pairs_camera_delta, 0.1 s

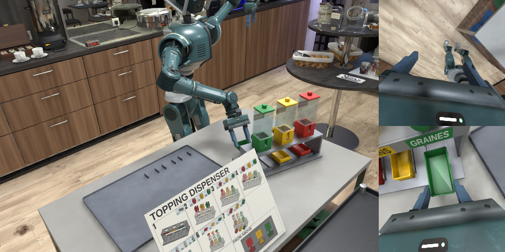R 240 75 1373, 28 96 -6, -91 25 -33, 55. L 364 -615 1811, 6 86 50, -42 48 -77, 110. Base. Camera 831, -6 -86 -50

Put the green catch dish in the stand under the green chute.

R: position x=+9 y=+11 z=-12 rotation rx=+0.1 ry=+0.0 rz=+0.1 grip=-5 | L: position x=-1 y=+0 z=+0 | base forward=+0 left=+0 turn_left=+0.0
